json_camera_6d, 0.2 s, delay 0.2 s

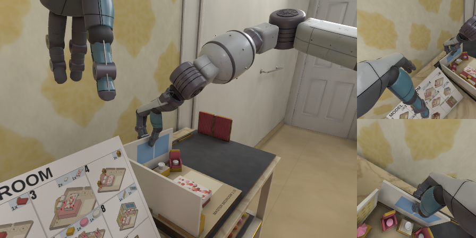R -102 71 754, -11 94 32, -79 -28 55, 3, tips 21 45 153, 34 68 154, 9 68 154. L -136 -59 325, -5 94 34, 65 28 -70, 119, tips 22 14 152, 30 -130 154, 6 -130 154. Base. Camera 1287, 5 -94 -34
{"right": {"position": [-0.102, 0.071, 0.754], "rotation": [-0.604, 0.190, -0.774, -0.789, -0.280, 0.547], "gripper": 0.003, "thumb": [0.021, 0.045, 0.153], "index": [0.034, 0.068, 0.154], "middle": [0.009, 0.068, 0.154]}, "left": {"position": [-0.136, -0.059, 0.325], "rotation": [0.757, -0.188, 0.626, 0.652, 0.285, -0.703], "gripper": 0.119, "thumb": [0.022, 0.014, 0.152], "index": [0.030, -0.130, 0.154], "middle": [0.006, -0.130, 0.154]}, "base": [0.000, 0.000, 0.000]}

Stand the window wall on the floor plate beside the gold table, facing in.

{"right": {"position": [-0.102, 0.077, 0.756], "rotation": [-0.603, 0.190, -0.775, -0.789, -0.280, 0.546], "gripper": 0.000, "thumb": [0.022, 0.063, 0.146], "index": [0.032, 0.059, 0.151], "middle": [0.008, 0.059, 0.150]}, "left": {"position": [-0.136, -0.060, 0.325], "rotation": [0.757, -0.188, 0.626, 0.652, 0.285, -0.703], "gripper": 0.119, "thumb": [0.022, 0.014, 0.152], "index": [0.030, -0.130, 0.154], "middle": [0.006, -0.130, 0.154]}, "base": [0.000, 0.000, 0.000]}
